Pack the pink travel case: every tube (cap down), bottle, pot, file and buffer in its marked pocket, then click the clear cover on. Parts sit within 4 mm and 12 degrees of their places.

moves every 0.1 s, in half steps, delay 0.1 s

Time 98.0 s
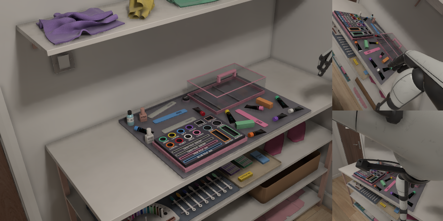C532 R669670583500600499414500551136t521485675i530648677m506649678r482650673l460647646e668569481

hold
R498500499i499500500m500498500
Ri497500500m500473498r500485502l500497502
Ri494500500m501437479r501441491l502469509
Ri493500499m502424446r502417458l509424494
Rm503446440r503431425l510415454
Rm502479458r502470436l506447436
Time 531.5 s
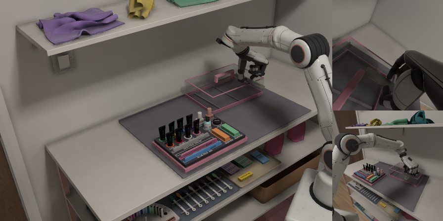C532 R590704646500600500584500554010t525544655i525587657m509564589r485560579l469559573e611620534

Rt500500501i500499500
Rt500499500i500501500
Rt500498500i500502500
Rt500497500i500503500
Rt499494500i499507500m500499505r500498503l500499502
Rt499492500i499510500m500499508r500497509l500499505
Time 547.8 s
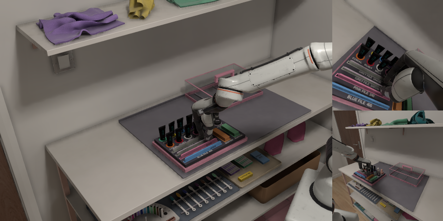C532 R528708548504600503452499588002t521549677i522584678m509561605r486558593l469555584e634602486

R503454499
R500472500
hold
hold
hold
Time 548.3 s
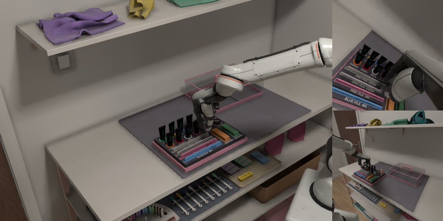C532 R528699548503600503452499588003t521549677i522584678m509562606r486558593l470555584e638602485

hold
R502484501
R502472501
R500478500
hold
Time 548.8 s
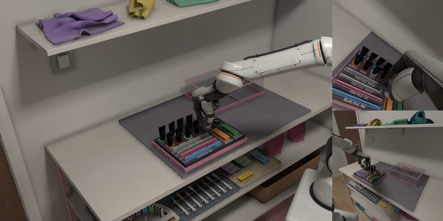C532 R528695548503600503452499588003t521549677i522584678m509562606r486558594l470555584e639602484

hold
R502498501
hold
Rt500493501i500510502m500500505
Rt499474504i499529504m499501527
Rt500453502i506549502m497530558
Rt501450498i509540499m498572562
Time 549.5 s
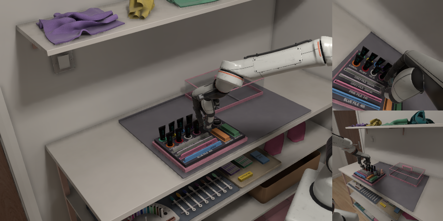C532 R528695548504600503452499588018t521540679i522596681m509561616r486558594l470555584e639602484

Rt501461494i510534494m501574539
Ri506518496m503550513
Rt500492498m502524500
Rm501511499
hold
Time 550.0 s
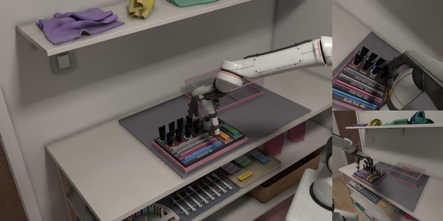C532 R528695548504600503452499588136t521484675i533648677m509644679r486558594l470555584e639602484

hold
hold
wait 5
R507498516t500505501i500496501m500499500
R513496533t500511501i500490501m500493500
R518492551t500515501i500486501m500488500
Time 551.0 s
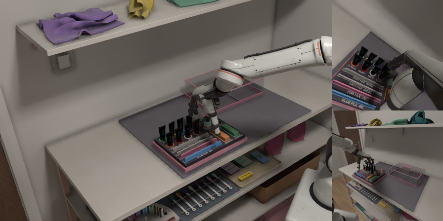C532 R529695550504600503452499588136t522488676i533646678m509648678r486558594l470555584e639602484

R521490562499500502500t500513500i500489500m500488500
R524490568t500512500i500489500m500488500
R526492569t500513500i500490500m500488500
R527490572502498501500t500514500i500489500m500488500
R525488574501498503500t500512500i500489500m500488500
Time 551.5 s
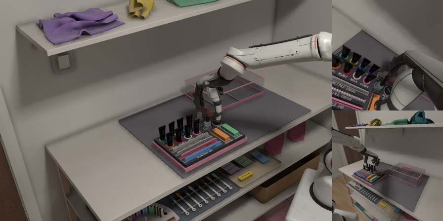C532 R535693567503600502451500587095t522510677i533625678m509628678r486558594l470555584e637602485

R525490574t500510500i500489500m500488500
R527490572t500509500i500489500m500488500
R527490572t500508500i500488500m500488500
R527490572502500501500t500508500i500488500m500488500
R527490572t500509500i500489500m500488500
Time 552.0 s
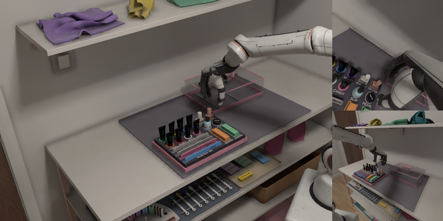C532 R541691587502600501450500587060t522526677i533607678m509608678r486558594l470555584e632602489

R525490571501500503500t500508500i500494500m500495500
R525490571t500503500i500496500m500495500
R527490572t500503500
R525492571502500501500t500502499i500497499
R525492571t500501500i501500500
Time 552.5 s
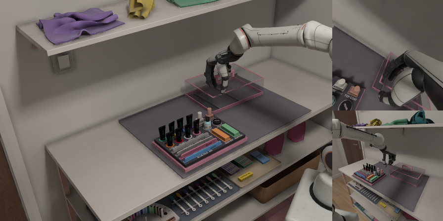C532 R548688607501600500450501586042t522534677i533597678m509598678r486558594l470555584e627603497

R525492571502500501500t500501500
R523492570i500501500
R522494572502498501500
R522494572
R522494572
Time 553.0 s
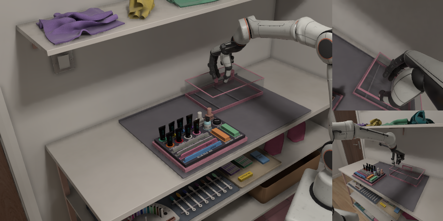C532 R554687627500600499448501586040t522536677i533597678m509597678r486558594l470555584e623606510

R522494572
R520496571502500501500
R520496571502498501500
R518496562
R516494554
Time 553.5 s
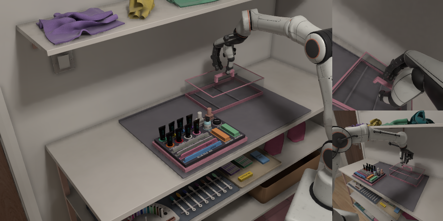C532 R559686647500600499447501585040t522536677i533597678m509597678r486558594l470555584e619613525

R514494539
R509496524
R504498512
hold
hold
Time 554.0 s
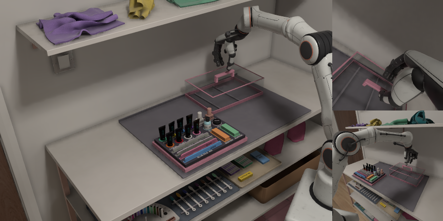C532 R561686655500600499448501585040t522536677i533597678m509597678r486558594l470555584e618618533

R500496496
hold
hold
R500496496500498500500
R501496494
R501496494
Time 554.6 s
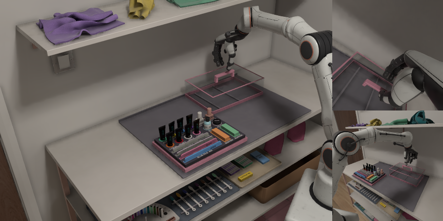C532 R561686655500600500447500585040t522536677i533597678m509597678r486558594l470555584e618617533

hold
hold
R503516490
R505534484
R504540486
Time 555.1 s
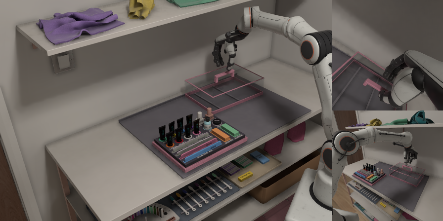C532 R562687654500600500447500585040t522536677i533597678m509597678r486558594l470555584e619617532

R502532492
R502518497
hold
hold
hold
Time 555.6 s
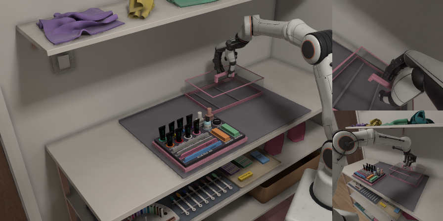C532 R562694652500600500447500585040t522536677i533597678m509597678r486558594l470555584e619616531

Rt500503500i500498500m500497500
Rt500505500i500496500m500495500
Ri500496500m500495500
Rt500504500i500496500m500495500
Rt499504500i500496500m500495500
Rt499504500i500496500m500495500
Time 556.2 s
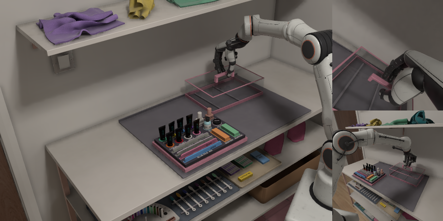C532 R562694652500600500447500585030t522541677i533592678m509591678r486558594l470555584e619616531

Rt500504500i500496500m500495500
Rt500504500i500496500m500499500
Rt500504500i500495500
Rt500504500i501500500m500501499
Rt500504500i500501500
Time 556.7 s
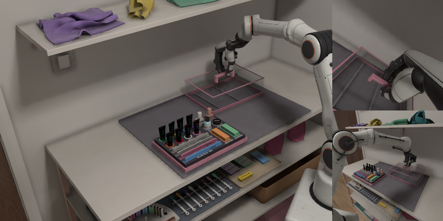C532 R562694653500600500447500585019t521547677i534587678m509588678r486558594l470555584e619616531

Rt500504500
Rt500504500
Rt500504500
Rt500500499i500499500
Rt501516494i499491497m500493497r500500498l501500498
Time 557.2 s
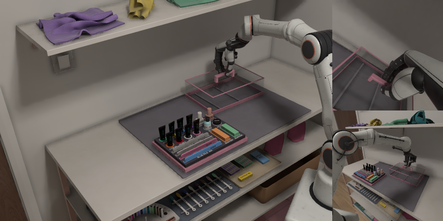C532 R562694652500600500447500585015t522552677i534588678m509588678r486558594l470555584e619616531

Rt504533486i497482494m499485494r499500496l501501496
Rt506544478i496477491m499479490
Rt506543479r500500496l501501496
Rm499481491r500500496l501501497
Rr500501496l501501497
Rr500501496l500501497
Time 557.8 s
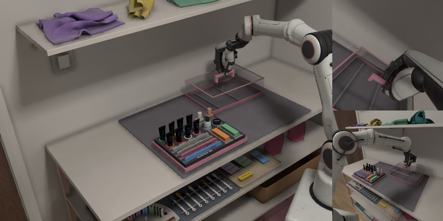C532 R562694652500600500447500585009t522555675i533586678m509586677r486558588l470557579e619616531

hold
Rr500501496l500501497
hold
Rr499501497l500501497
hold
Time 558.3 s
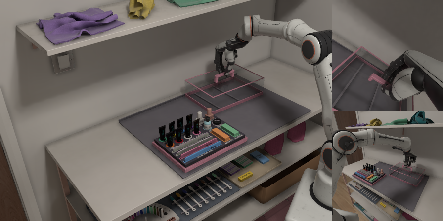C532 R562694652500600500447500585009t522555675i533586678m509586677r486559582l469559574e619616531

Rt505541479r499502498
hold
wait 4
R505474491500498500500
R514454480
R537452450500498500500
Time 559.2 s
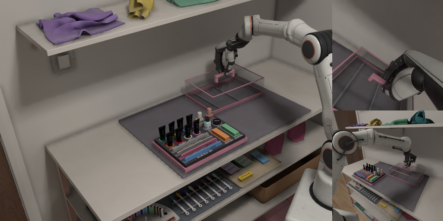C532 R562693652500600500446500584009t522556675i533586678m509586677r485561580l469559572e619616530

R556466419500496500500
R563466407500496500500
R559456410
R550444421498496499500
R542432427
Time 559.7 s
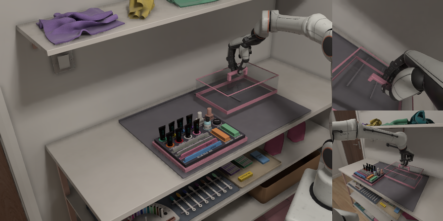C532 R576683633499600501444498583009t521556675i533586678m509586677r485561580l469559572e628605510

R530426431
R514430427497498498500
R479450419
R443472412496498500500
R421488410
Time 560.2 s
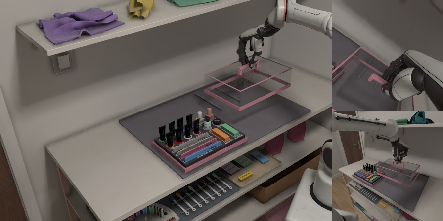C532 R581667613499600502443498582009t521556675i533586678m509587677r485561580l469559572e634602489

R416494412
R415496413
R417496413
R417496413t505540481i497477491m499479490
R416496414497498501500
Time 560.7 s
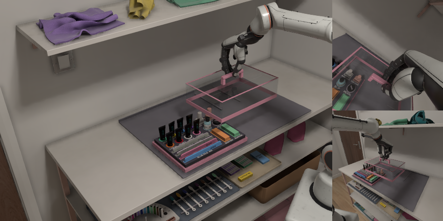C532 R559665589500600501443499582009t521556675i533586678m509587677r485561580l469559572e640602480

R418498415
R418498415
R419498414
R420498416
R434498432
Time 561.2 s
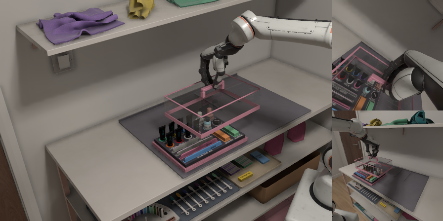C532 R536665566500600501442500582009t521555675i534585678m510587677r485561580l469559572e642602481

R453496450
R476496474
hold
hold
hold
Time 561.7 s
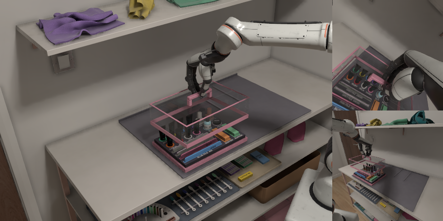C532 R524666555500600500442500582009t521555675i534585678m510587677r485561580l469559572e640602484

hold
Rt506540480
hold
R502498501
hold
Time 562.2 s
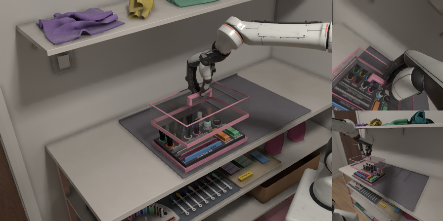C532 R525666555500600500442500582009t522555675i534585678m510586677r485561580l469559572e640602484

hold
hold
R503518499504504500500
R504538498506508501500
R502554497
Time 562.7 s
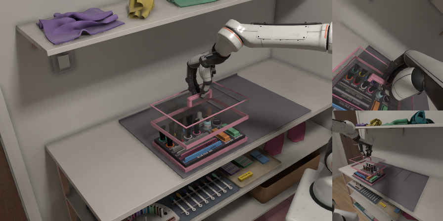C532 R525669555500600502444499583009t522555675i534585678m510586677r485561580l469559572e640602483

R503554499502502501500
R502552501
R503542499
R503524499
hold
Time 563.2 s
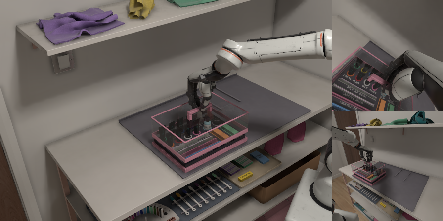C532 R525683555499600503445497584009t522555675i534585678m510586677r485561580l469559572e639602484

hold
hold
R500504500
R502514501
R502520501
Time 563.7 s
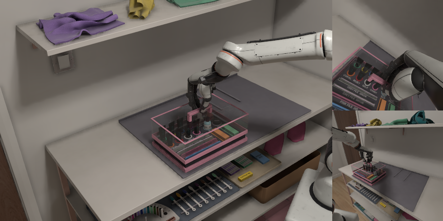C532 R525684555499600503445497584009t522555675i534585678m510586677r485561580l469559572e639602484

R502516501
R502508501
hold
Rt507540481m498479489
R501496498
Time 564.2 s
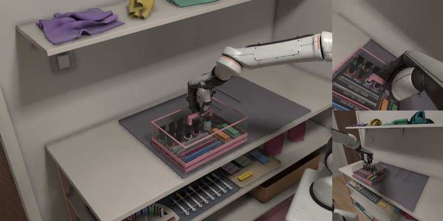C532 R525688555499600503445497584009t522555675i534585678m510586677r485561580l469559572e638602484

R501498498
R503504499
R502510501
R502514501
R502516501
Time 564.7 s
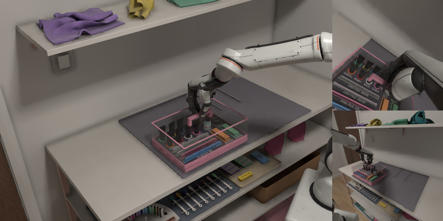C532 R525689555499600503445497583009t522555675i534585678m510586677r485561580l469559572e638602484

R503522499
R503528499499502497500
R503530499t505542479m498481491
hold
hold
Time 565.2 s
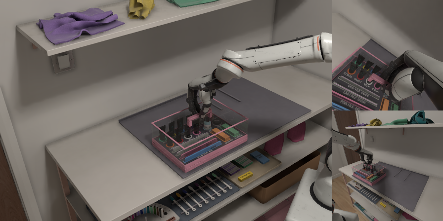C532 R525690555498600504446496584009t521555675i534585677m509586676r485561580l469559572e638602485

R502520501
R502512501
R502504501
R502496501
R502488501
R502482501
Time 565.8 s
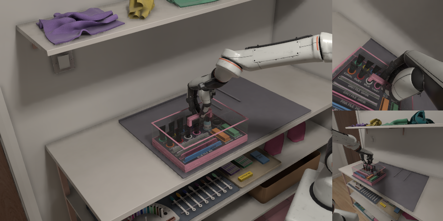C532 R525689555500600503446497584009t521555675i534585678m509586677r485561580l469559572e638602485

R502480501
hold
hold
hold
hold
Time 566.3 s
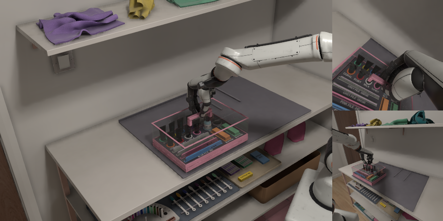C532 R525689555500600503446498584009t521556675i534586678m509587677r485561580l469559572e638602485

hold
R503494499t504532486i497483494m499484493
R503498499t501511496i499494498m500495498
R503498499t500499500i500501500m500501500
Ri500502500m500502500
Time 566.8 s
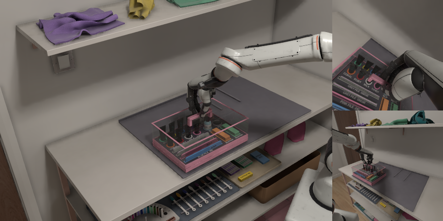C532 R525689555500600503446498584010t521554676i534586678m509587677r485561580l469559572e638602485

Rt500500499i500503500m500503500
Rt500500499i500503500m500503500
Rt500494500i500506500m500506500r500499502l500499502
Rt500484500i500510500m500511500r500498506l500499504
Rt500480501i500512501m500512501r500498505l500498504
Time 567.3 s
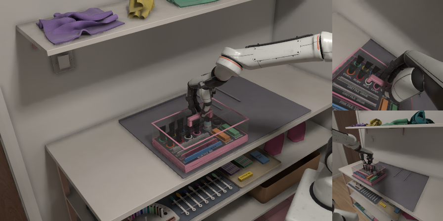C532 R525688555500600503446497584019t521550676i534590678m509591677r485560580l469559573e638602485

Rt500487501i499507501m500507501r500498509l501498508
Rt500495500i499502500m500501500
Rm500498500r500499506l501501504
Rt500501500r500500503l501500502
R500482500r500500502
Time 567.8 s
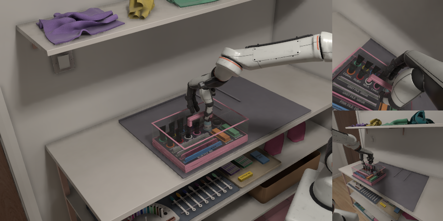C532 R525689555500600503446497584046t521533676i533600678m509601678r486557591l469557582e638602485

R501456498
R507436492r500500501l500499501
R516428482
R524426468
R531426456
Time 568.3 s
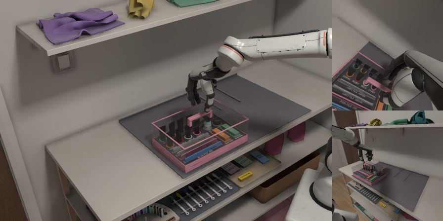C532 R526677553499600503446497584045t521533676i533600678m509600678r486557594l469556584e642602483

R534436455
R529448459
R517468475
R508486491
hold
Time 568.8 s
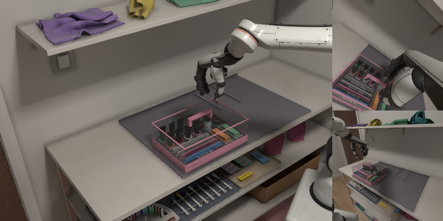C532 R533661543499600504446496584045t521533676i533600678m509600678r486557594l469555584e652604479

hold
R500500500
hold
hold
R500500500
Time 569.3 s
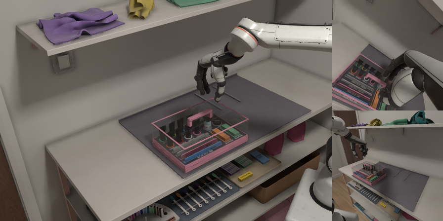C532 R533661543500600503446497584045t521533676i533600678m509600678r486557594l469555584e652604479

hold
hold
hold
hold
hold
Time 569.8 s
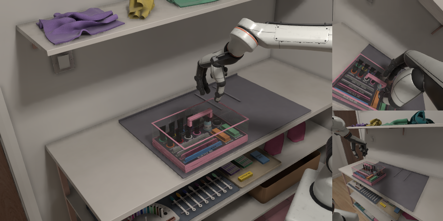C532 R533661543500600503446497584045t521533676i533600678m509600678r486557594l469555584e652604480

done
